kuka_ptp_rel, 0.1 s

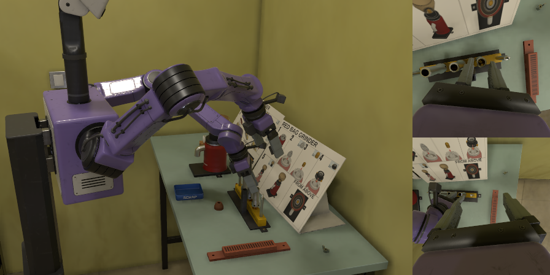R joints 152 39 34 106 96 63 27, 568 -230 334, 44 1 -90, 3 -100 0, 94. L joints 104 -5 54 67 89 50 27, 606 -100 125, 37 -21 -90, -51 -86 -1, 34. Torso joints 840. Base. Camera -103 -1210 814, 40 84 -36, 91 -42 1

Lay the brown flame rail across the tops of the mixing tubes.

R: PTP_REL {A1 -0.06, A2 0.02, A3 -0.03, A4 0.00, A5 -0.03, A6 -0.07, A7 0.03}
L: PTP_REL {A1 0.63, A2 0.42, A3 0.31, A4 0.89, A5 -0.20, A6 0.37, A7 0.25}
